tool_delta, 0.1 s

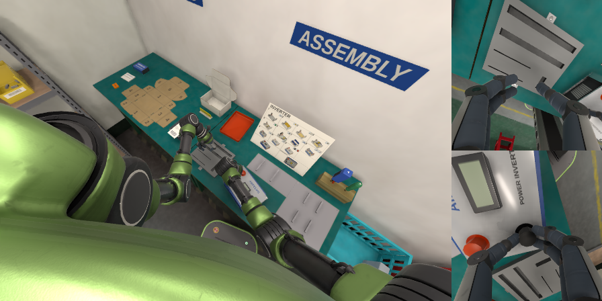R 33 926 321, -11 99 -5, -88 -12 -46, 17, tips 0 -18 144, 12 16 146, -12 15 145. L -111 867 494, 1 100 -1, 95 -1 -31, 30, tips 0 24 146, 12 -23 146, -12 -23 146. Base. Camera 1015, 0 87 49, 100 0 0

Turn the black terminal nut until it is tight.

R502500500501492574485t500520491i500485495m500486494 L500500500500500500501t500500499i500500500m500500500 B500500500
